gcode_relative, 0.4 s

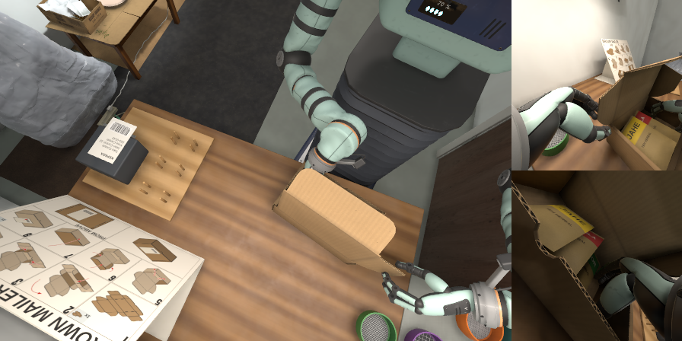R 431 -86 15, 2 -20 -98, 100 3 2, 55, tips 12 5 105, 17 72 105, 3 73 106. L 505 154 135, -23 -70 -68, -94 35 -4, 23, tips 13 -22 104, 18 -57 105, 3 -57 105. Base. Camera 633 -72 662, -27 -20 -94, -56 83 -2

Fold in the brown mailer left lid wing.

T1 G91 G1 X-0.1 Y1.0 Z0.2 A0.0 B0.0 C0.0 S58.2
T1 M100 (index) 2.0 0.5 0.9
T2 G91 G1 X-35.7 Y-16.1 Z-8.5 A18.4 B-21.8 C-19.0 S22.8
